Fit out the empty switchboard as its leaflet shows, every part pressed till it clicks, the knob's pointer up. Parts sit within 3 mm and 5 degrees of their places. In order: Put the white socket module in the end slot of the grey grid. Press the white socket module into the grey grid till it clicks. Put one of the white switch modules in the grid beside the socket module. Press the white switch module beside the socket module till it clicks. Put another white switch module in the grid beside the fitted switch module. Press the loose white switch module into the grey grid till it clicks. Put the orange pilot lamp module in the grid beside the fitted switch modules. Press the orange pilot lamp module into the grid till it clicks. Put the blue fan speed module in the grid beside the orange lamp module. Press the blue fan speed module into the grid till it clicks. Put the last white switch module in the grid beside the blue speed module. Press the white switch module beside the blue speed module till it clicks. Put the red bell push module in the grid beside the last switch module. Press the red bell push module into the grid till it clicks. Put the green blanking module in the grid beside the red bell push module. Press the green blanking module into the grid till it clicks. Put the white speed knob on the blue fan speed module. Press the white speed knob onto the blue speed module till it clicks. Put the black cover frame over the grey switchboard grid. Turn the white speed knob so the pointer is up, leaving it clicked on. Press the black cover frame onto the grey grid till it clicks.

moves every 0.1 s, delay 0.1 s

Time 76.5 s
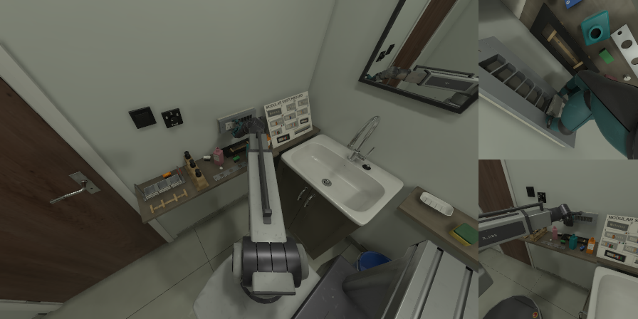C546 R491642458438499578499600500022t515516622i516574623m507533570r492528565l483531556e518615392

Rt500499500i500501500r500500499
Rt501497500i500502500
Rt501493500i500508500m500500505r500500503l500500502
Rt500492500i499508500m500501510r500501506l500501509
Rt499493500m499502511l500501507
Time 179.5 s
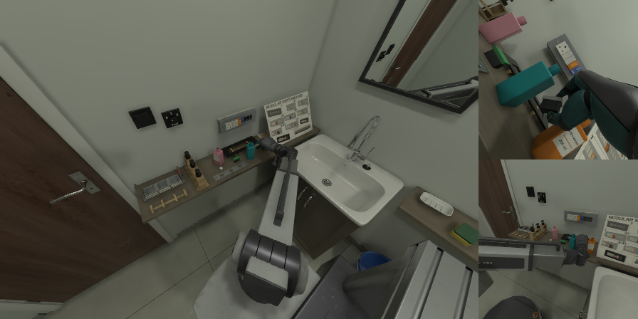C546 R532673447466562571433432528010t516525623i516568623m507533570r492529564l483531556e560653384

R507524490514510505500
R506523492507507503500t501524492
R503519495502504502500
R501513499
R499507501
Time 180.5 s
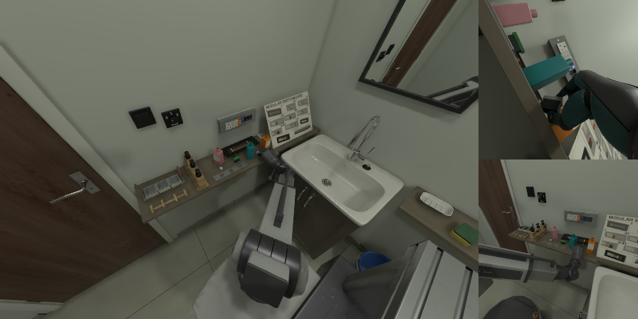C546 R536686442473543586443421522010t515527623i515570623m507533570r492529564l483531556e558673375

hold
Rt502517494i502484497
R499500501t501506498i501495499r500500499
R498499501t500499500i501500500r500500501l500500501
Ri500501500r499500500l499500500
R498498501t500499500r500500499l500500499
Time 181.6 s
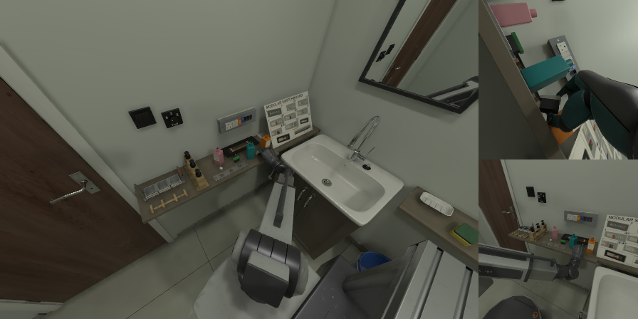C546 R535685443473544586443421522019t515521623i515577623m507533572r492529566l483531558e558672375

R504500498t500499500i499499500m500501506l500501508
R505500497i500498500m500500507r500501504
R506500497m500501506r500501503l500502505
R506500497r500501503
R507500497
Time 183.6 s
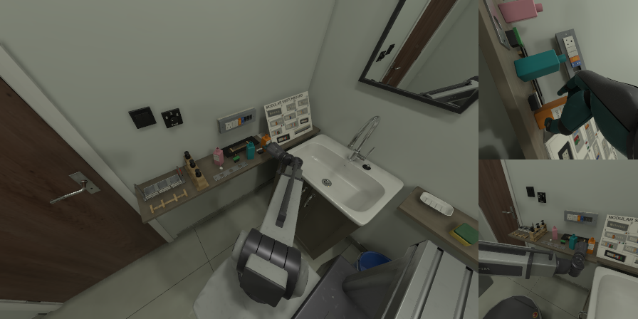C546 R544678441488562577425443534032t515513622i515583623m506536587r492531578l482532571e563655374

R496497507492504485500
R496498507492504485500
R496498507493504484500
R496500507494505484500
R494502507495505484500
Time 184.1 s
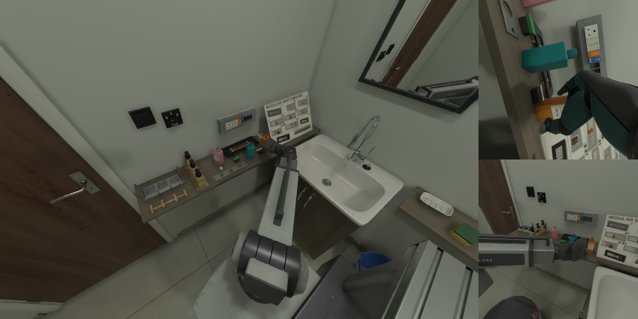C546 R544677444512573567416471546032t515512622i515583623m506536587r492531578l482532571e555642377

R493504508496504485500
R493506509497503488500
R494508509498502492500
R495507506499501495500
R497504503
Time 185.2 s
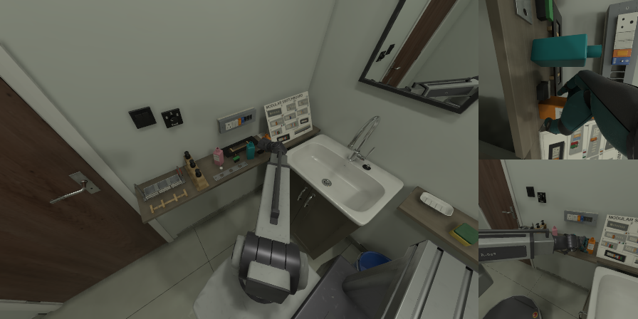C546 R542681449532572562415493552032t515512622i515583623m506536587r492531578l482532571e544639382

R492514511
R495512508
R497511505
R498509502
R499506501
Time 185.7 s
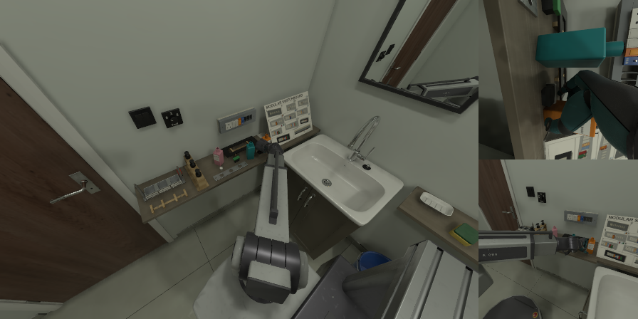C546 R539687453532572562415493552032t515512622i515583623m506536587r492531578l482532571e542645386

R499504500
R501502496
R503501492
R504500488
R505500486
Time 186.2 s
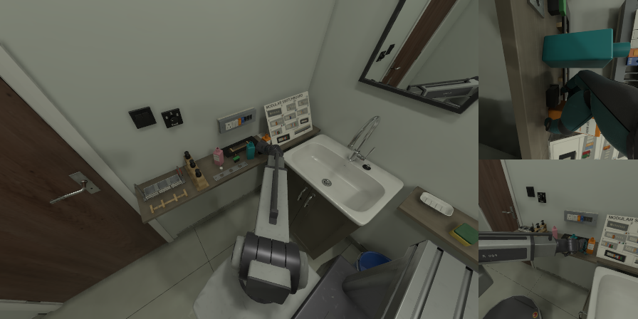C546 R540689451532572562415493552032t515512622i515583623m506536587r492531578l482532571e542646385

R506500485
R506500486
R505500488i500499500
R503500490
R501499496
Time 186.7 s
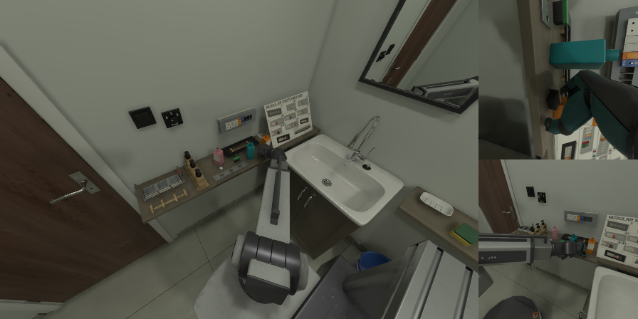C546 R543689444532572562415493552032t515512622i515583623m506536587r492531578l482532571e545646378

R499498501
hold
Ri500501500
hold
hold
R497500502494500503500t500502500i500499500
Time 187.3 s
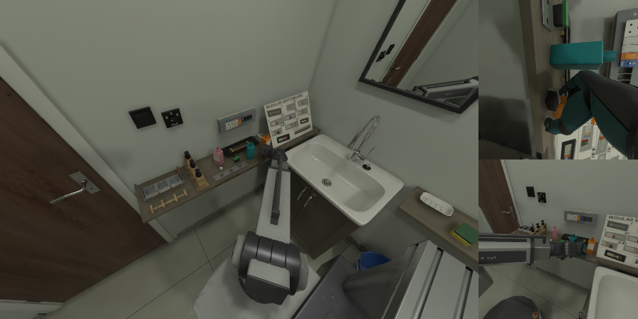C546 R543688443532572562415493552032t515512622i515583623m506536587r492531578l482532571e545645377

R494500503489500505500t500505500i500495500
R494501503487501505500i500492500
R495500503486501505500i500496500
R496500503486500506500i500496500
R496501502486500506500
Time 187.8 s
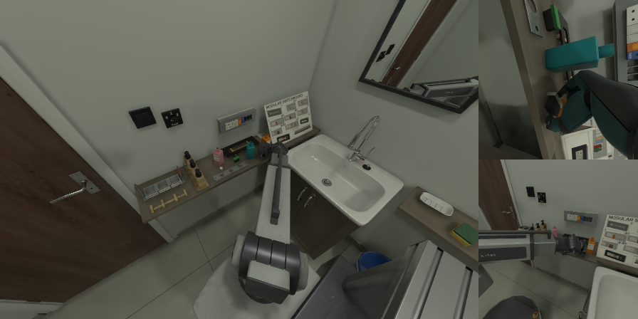C546 R541689443526585545416497554025t515517622i516577623m506536587r492531578l482532571e545641384

R497501502487500505500t500501500
R497501502488500505500t500502500
R498501501492501503500t500503500
Rt500501500i500497500
Rt500508498i500490499m500499498r500499498l501500499
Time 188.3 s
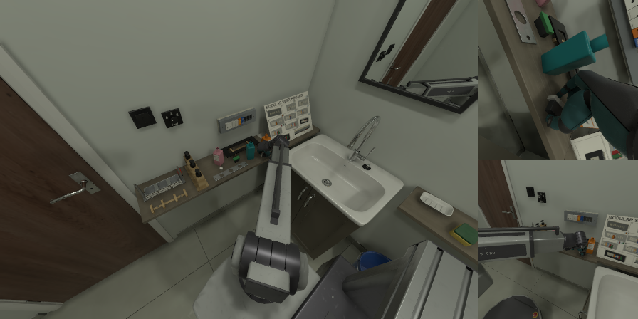C546 R539690443519594528416500555021t515519622i516575623m506536587r492531578l482532571e548637393

R499500501t499502500i499500500m500501500r499500500l501500500
Rt499502500i499499500m500501500
Rt500502500i500498500m500500501
Rt501512497i501487498m500498497r501499497l501500498
Rt500501500i500499500m500500501r501500500l500501501
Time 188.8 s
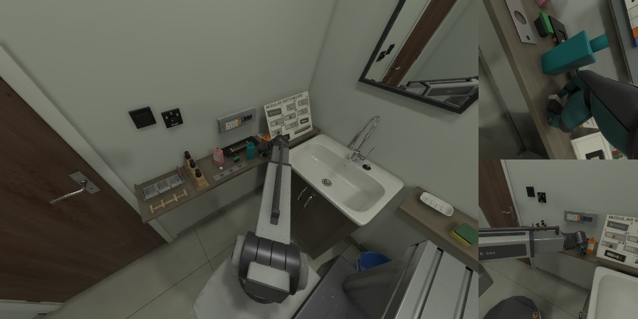C546 R539690443519594528416500555014t515523622i515569623m506536587r491531578l482532570e548637393

Rt500504499i500496499m500501500r500500499l500501501
Rt501512497i502487498m500499497r500499497l501500498
Rt502520494i503479495r500499496l502499496
Rt502520494i503479495m500498496r500499496
Rt502521494i503479495m500498496r500499496l502499496
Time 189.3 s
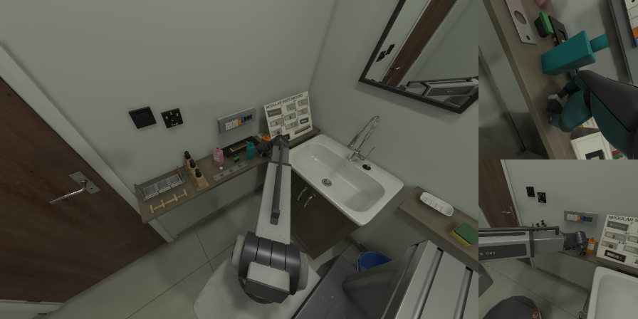C546 R539690443519594528416500555011t515525621i515567623m506535583r492530575l483531567e548637393

Rm500498496r500499496l501499496
Rt502521493m500499496r500499496l501499496
Rm500499496r500499496l501500496
Rm500499496r500499496l501500497
R499499500500503500500m500499496r500499496l501500497
R498499498500508501500m500499496r500499496l500500498
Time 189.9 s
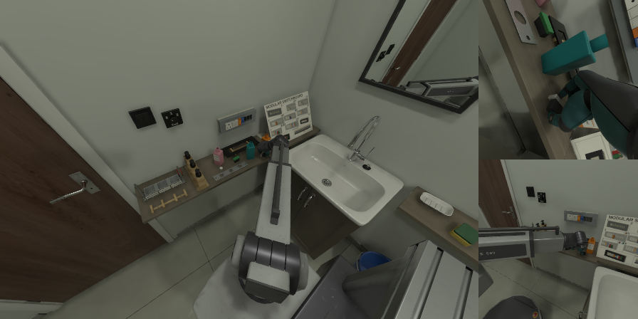C546 R539690443519594528416500555010t515525622i515568623m507533577r492529569l484530560e548637393

R497499497500512500500m500499496r500500496
R497499497500514500500
R497499498500514500500m500500497l500501499
R498500498500514500500
R498500497500514500500m500501498r500501497
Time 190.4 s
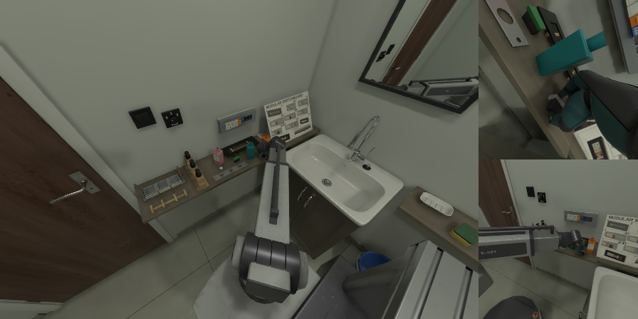C546 R539689441523594524429500571009t515526621i515568623m507532571r492528565l483531557e543637389

R497500497500514500500
R498501498500511499500
hold
Rt501510497i502489498r500500499
R499500501500500500500t500499500i500499500r500500501
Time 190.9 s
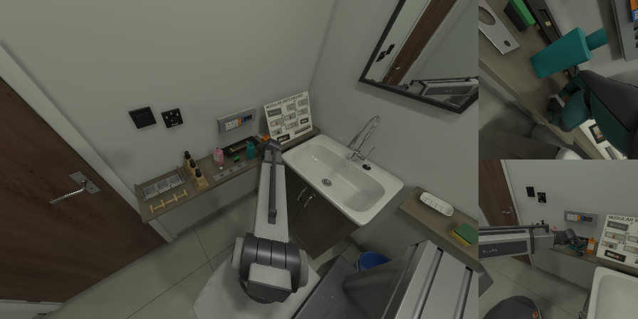C546 R539690440528594518445500584010t515526621i515568623m507533570r492529564l483531556e537637386

Ri500501500r500500501
Rr499500500
Rt500500499i500501500r500500499
Rt500499500i500501500
Rt500495500i500505500m500500501r500500501
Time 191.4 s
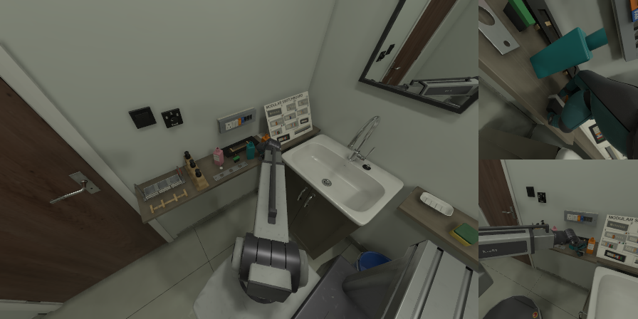C546 R538690440528594518445500584013t515523622i515570623m507533570r492529564l483531556e537637386

Rt500493501i500508500m500502505r500500505l500500502
Rt500495501i500506500m500501510r499501510l500500505
Rt500499500m500502512l499501508
Rm500501507r499502507l499501507
Rm500502504r500502504l499501507
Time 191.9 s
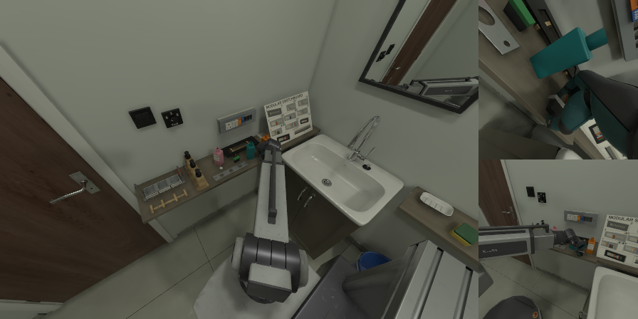C546 R538690440528594518445500584023t515517622i515577623m507534579r492530573l483531561e537637386

Rm499501503r500501503l500501505
Rm499501503l500500504
Rm500501503l500500503
Rl500500501
Rl500500501
Rm500500501
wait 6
R501486499502501500500t500496500i500504500
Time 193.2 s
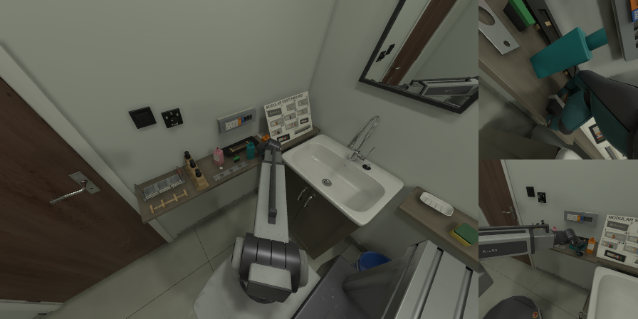C546 R538690440528594518445500584023t515518622i515577623m507536587r492531578l482532570e537637386

R504473496504500499500
R509469492502495496500t500496500
R513472490497489494500
R512479492494486494500
R509486494493484494500
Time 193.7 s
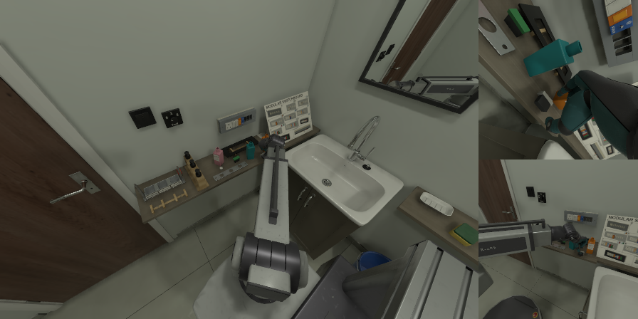C546 R542678437531593522439502579030t515514622i515581623m507536587r492531578l482532570e540628382

R506491497493483494500
R504493498493484495500
R502494499493484497500
R501496499493483498500
R502497500493483498500
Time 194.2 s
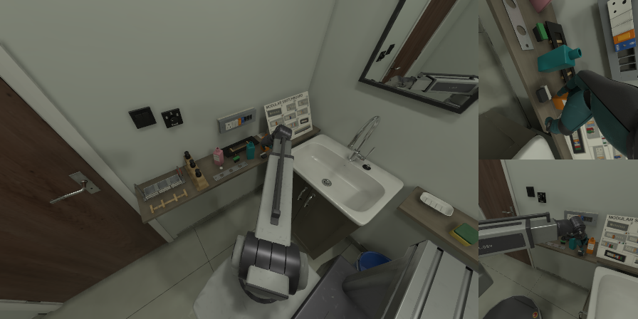C546 R546672435533592521419516557030t515514622i515581623m507536587r492531578l482532570e546620388

R501497501494483498500
R501497501494482499500
R500498501494482500500
R500499501494483500500
R499499501494483501500
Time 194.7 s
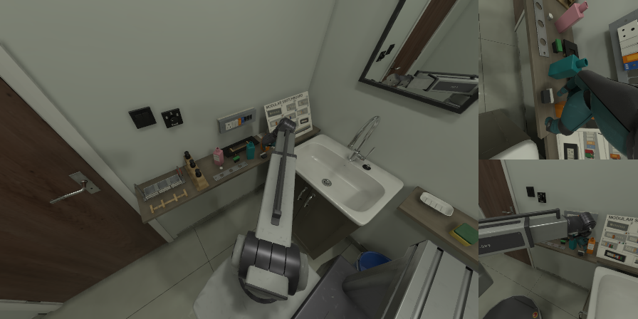C546 R546671434528594521406523526030t515514622i515581623m507536587r492531578l481532570e551617397

R499499502495483502500
R499500502495483502500
R499501502495483502500
R498501503495482503500
R498502503495483504500
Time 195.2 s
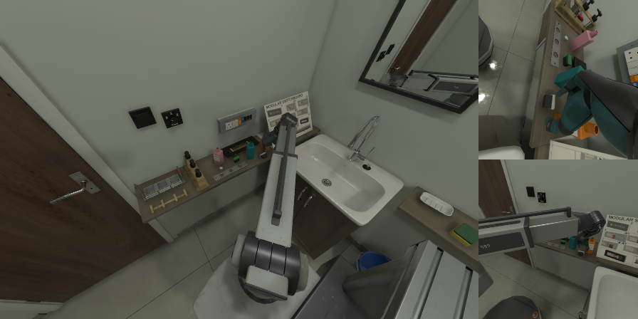C546 R546670435519596520402521493030t515514622i515581623m507536587r492531578l481532570e555616407

R497502504495483505500
R496503504495483505500
R495505505496483506500
R494508507495484506500
R493510508495485506500
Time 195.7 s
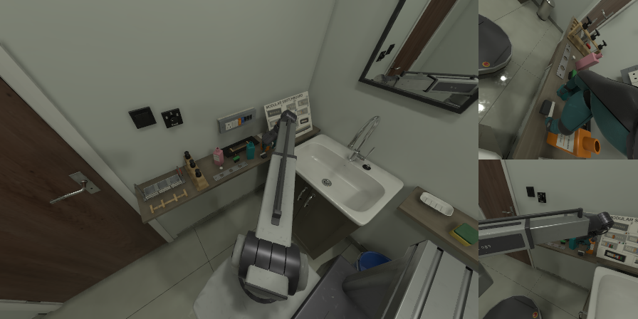C546 R544672436504599516409510461030t515514622i515581623m507536587r492531578l481532570e558619419

R493514508495489505500
R494516506496494503500
R496512504
R498506501499499500500
R499502500
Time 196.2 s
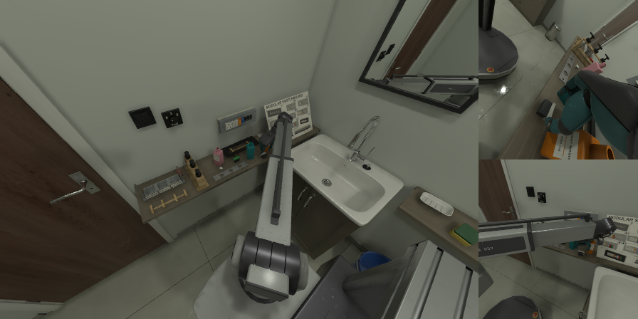C546 R541679439494599509416500445030t515514622i515581623m507536587r492531578l481532570e557627429

R499501500500500500500
hold
hold
hold
R498507500500501500500
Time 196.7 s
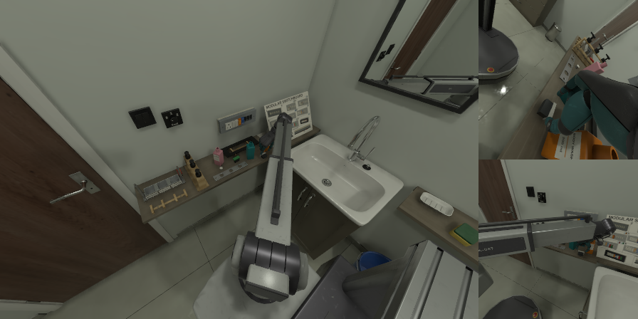C546 R541679439494599509416500445030t515514622i515581623m507536587r492531578l482532570e557628430

R496515499501502500500
R496518499501502500500
R497516500501502500500
R499514500
R499511500
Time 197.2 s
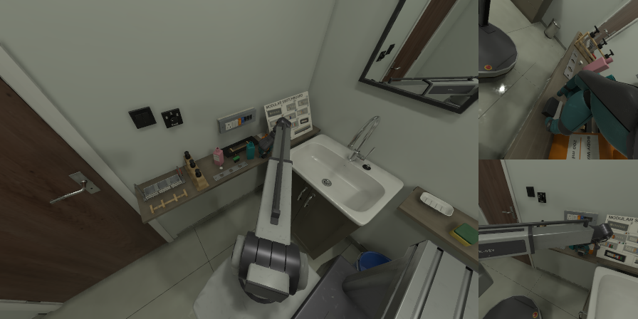C546 R540687439494599510415500448030t515514622i515581623m507536587r492531578l481532570e557633428

R499507500
hold
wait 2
R499501500t500502500
R499502500t500504500i500499500
hold
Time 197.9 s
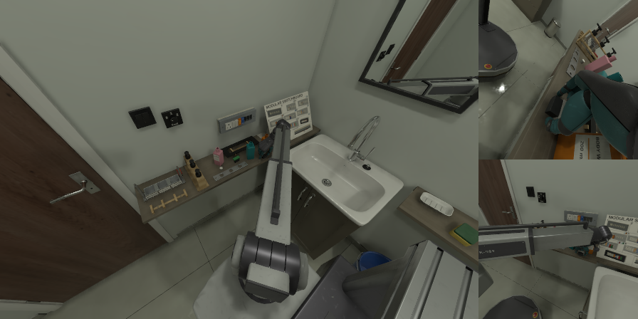C546 R540689439494599510415500448030t515514622i515581623m507536587r492531578l481532570e557636428

Ri500499500
Rt500502500i500498500
hold
Ri500498500
Rt500502500
Ri500499500
Rt500502500
Rt500503500
Rt500503500
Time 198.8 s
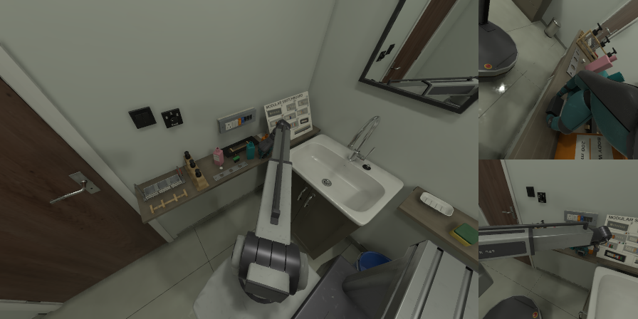C546 R540690439494599510415500448023t515519622i515578623m507536587r492531578l481532570e557637428

Rt500504500
Ri500504500
Rt500504500
Rt500504500i500504500
Ri500503500
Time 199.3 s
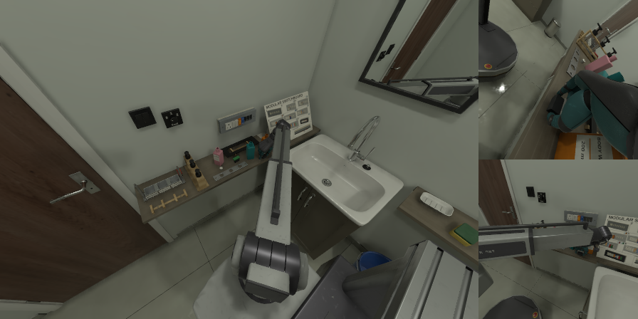C546 R540690439494599510415500448020t515523622i515581623m507536587r492531578l481532570e557636428

Rt500504500i500503500
hold
Rt500503500
Rt500503500
Rt500503500
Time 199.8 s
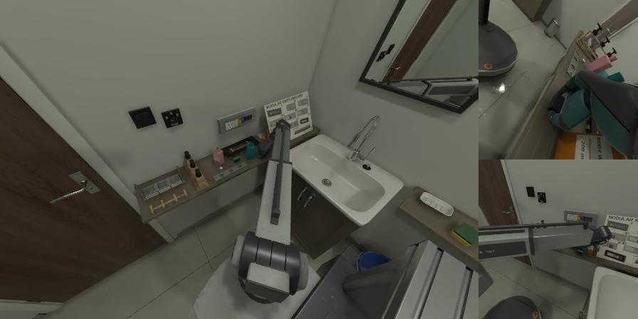C546 R540690439494599510415500448018t515527622i515584623m507536587r492531578l481532570e557636428

R499501501t500503500
Rt500504500
hold
Rt500504500
Rt500504500
Rt500505500
R499499500t500505499
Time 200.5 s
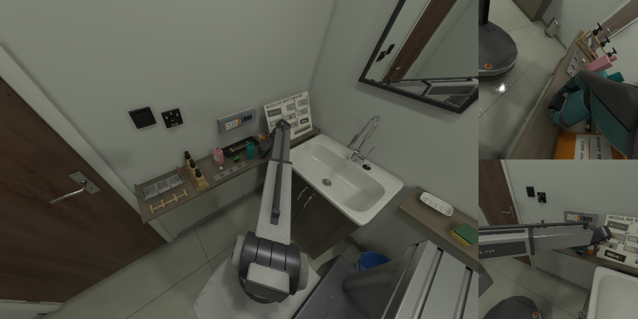C546 R540690439494599510415500448015t515531623i515585623m507536587r492531578l481532570e557636428

R499497500t500503499
R499494500t501506497i500492500m500500499r500500499l501500500
R499493500t502513495i501483500m500498496r500499496l501500497
R499493500t502519492i501478499l502499496
R499494501i501481499m500498496r500499496
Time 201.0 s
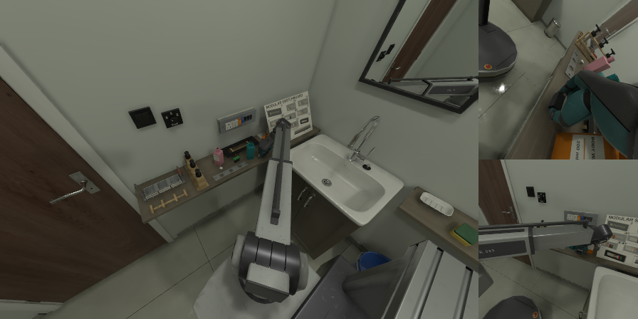C546 R540687439494599510415500448010t515533622i515582623m507535584r492531576l482532568e557635428

R499496501t502521492i501481499m500498496r500499496l502500496
Rm500498496r500499496l501500496
Rm500499496r500499496l501499496
Rm500499496r500499496l501499496
Rt503520492m500499496r500499496l501500496
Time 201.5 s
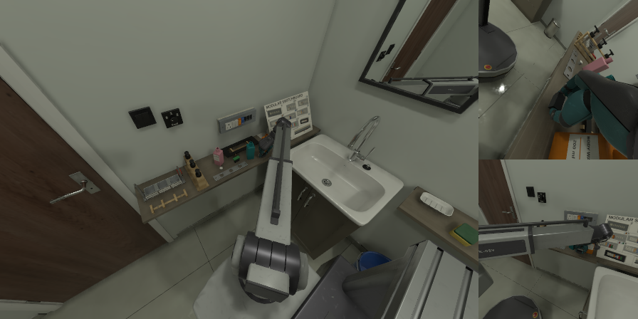C546 R540686439494599510415500448009t514533622i515581623m507533578r492529571l483531562e557633428

Rm500499496r500499496
R500499500500501500500m500499496r500499496l500500498
R502497499502505496500
R505494497505511492500m500500497r500500497l500500499
R507494497509516487500
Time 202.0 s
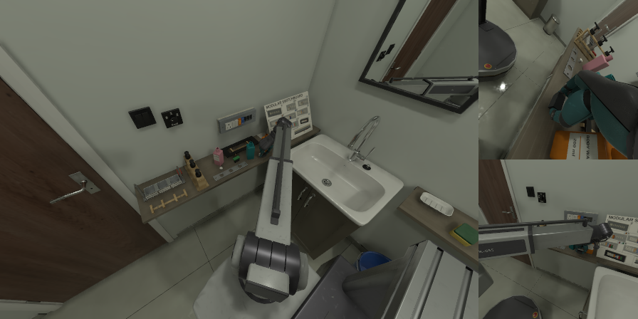C546 R541685439498599512412504452008t514533622i515581623m507531573r492528566l483530557e557632426

R509495498511519484500
R510497498512521483500m500501498r500501498
R511499498513522484500
R512500498515522484500
R512500498516522485500
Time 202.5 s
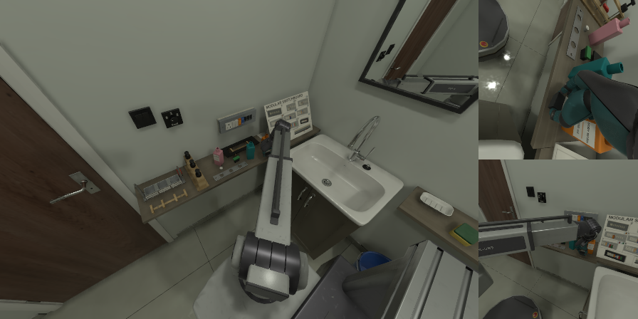C546 R548683438533591526407536491009t514533622i515581623m507532570r492529564l483531556e550626409

R512499498517521486500
R512498500519520486500
R510497502521517486500
R509497503523515486500
R510499502525513487500
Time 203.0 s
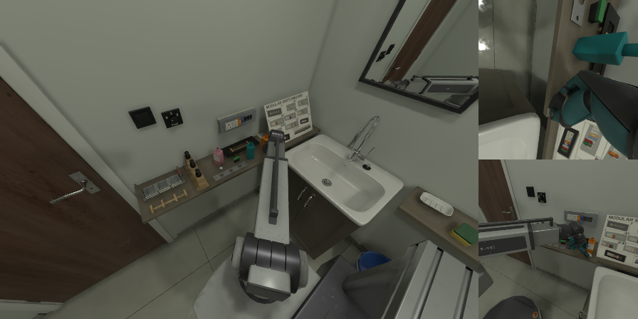C546 R556682438564568535424553537009t514533622i515581623m507532569r492529564l483531556e540628391

R509499503527510488500
R506498503529506490500
R503497504530502492500
R498497503529495494500
R494497502526490495500
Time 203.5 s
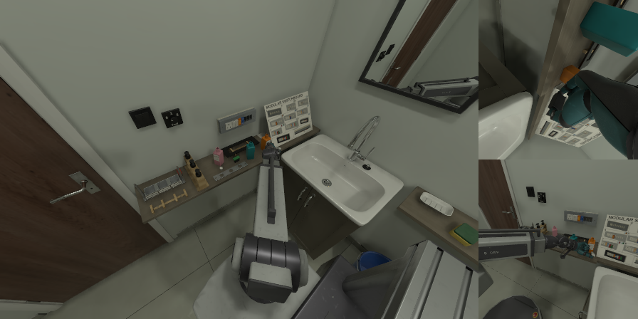C546 R561679441579534551439536570009t514533622i515581623m507532569r492529564l483531556e534642375

R494498500519490496500
R494502500511490498500
R494504500506491499500
R494504499504491500500
R495503499505492500500
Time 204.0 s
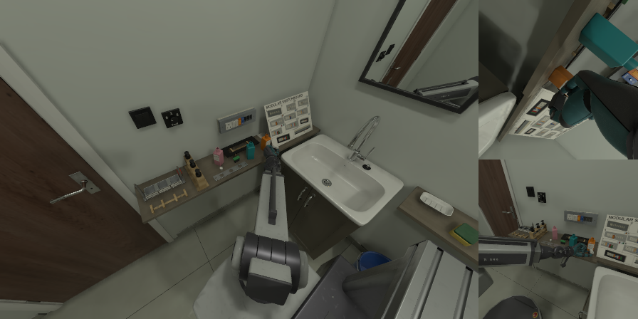C546 R558679441569515570428521566009t514533622i515581623m507532569r492529564l483531556e536653366

R495502500506492500500
R492503500507487501500
R486505500508479503500
R481508499506473505500
R478510499502470507500
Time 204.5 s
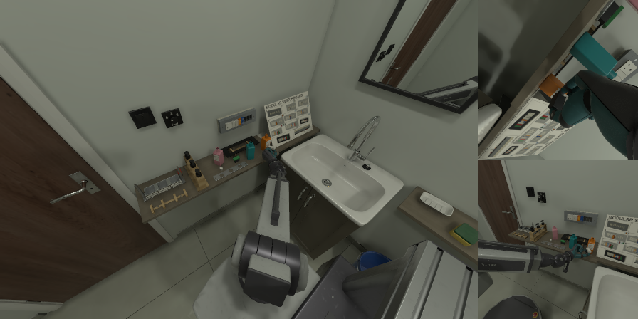C546 R552680441548507587413511547009t514533622i515581623m507532569r492529564l483531556e543659363

R478512501498470507500
R481514504495471507500
R486515506494476506500
R490516506494483504500
R494513505495490503500
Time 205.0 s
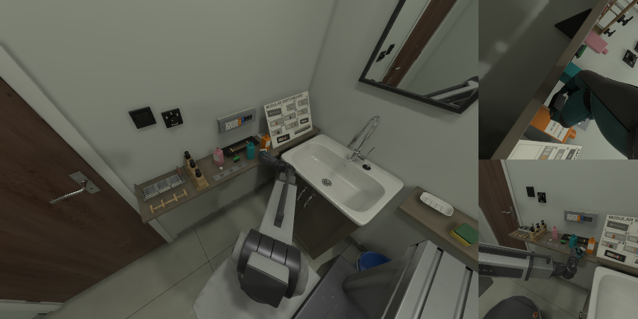C546 R541687442501514599400501501009t514533622i515581623m507532569r492529564l483531556e557665371

R497509503
R498506501
R499504501
R499503501
Rt505519493
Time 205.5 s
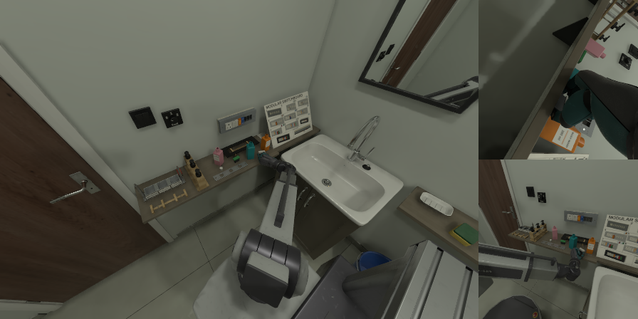C546 R539691443495517598400498495008t512533622i515581623m507532569r492529564l483531556e560669376

hold
hold
Rt504514496i501487500
Rt501504499i500496500
R499500502t500500499i500501500r500500501
Rt500500499r500500501
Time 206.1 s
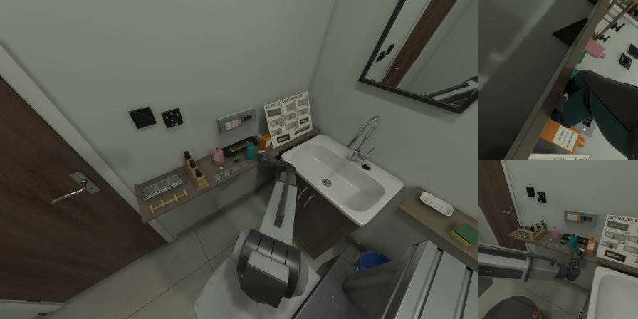C546 R539691443495518598400498495010t512532622i514581623m507532569r492529564l483531556e560669376

Rt501500500i501501500r500500499
Rt501500500i500501500r500500499
Rt501497500i500503500
Rt501490500i500508499m500501506r500500503l500500505
Rt502484500i501511498m500502509r499500503
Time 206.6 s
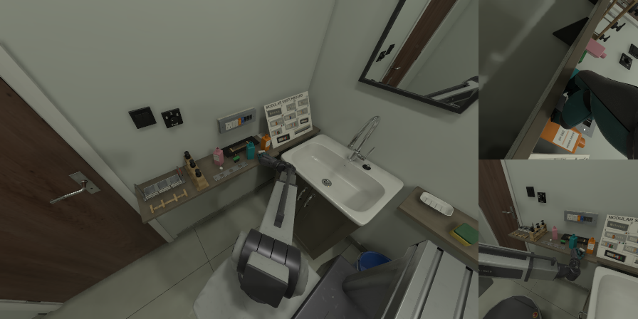C546 R539691443495518598400498495013t512530622i514584623m507532569r493529565l483531557e560669376

Rt502482500i501509498m500502509r499502509l499501509
Rt502486500m500503509l500501506
Ri500501500m500502507r500501505
R499499498t501500500i500498501m499502507r499501505l500501506
R498492489i500495501
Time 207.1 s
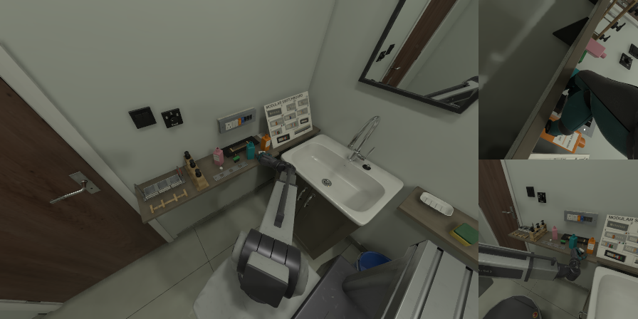C546 R539691443495518598400498495041t515509622i515595621m507536583r492530574l482531565e560669376

R498483481498499500500i500492502l500501504
R502479483493497501500t500498500i500498500
R508480491487495503500t500502500i500497501m500499499r500500498l500501500
R510483498483494503500t500496500i500499500m501500500r500500499l500501501
R507485502481494502500t500499500i500495501
